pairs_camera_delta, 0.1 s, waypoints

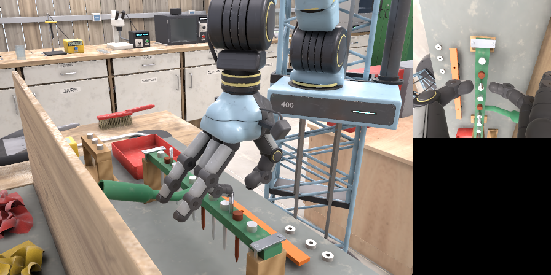R 54 91 632, 1 93 36, -85 19 -48, 28, tips 0 -28 158, 30 124 158, 0 23 160, -30 124 157. Camera 495, -1 -93 -36

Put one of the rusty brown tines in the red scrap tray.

position x=+0 y=+5 z=+3 rotation rx=-0.3 ry=-0.4 rz=+0.2 grip=-2 thumb thumb_x=+0 thumb_y=+3 thumb_z=+0 index index_x=+0 index_y=+1 index_z=+0 middle middle_x=+0 middle_y=+0 middle_z=+0 ring ring_x=+0 ring_y=+0 ring_z=+0
